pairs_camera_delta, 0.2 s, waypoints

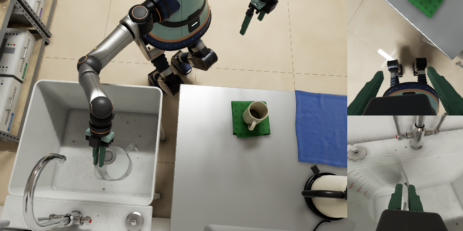R -262 164 873, -19 83 52, -94 -31 14, 10. L 275 -322 877, 0 30 95, -75 63 -20, 80. Camera 1853, 0 -30 -96

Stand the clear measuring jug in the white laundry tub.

R: position x=-15 y=+12 z=+47 rotation rx=+0.0 ry=+1.1 rz=+2.8 grip=-9 | L: position x=+0 y=+0 z=+0
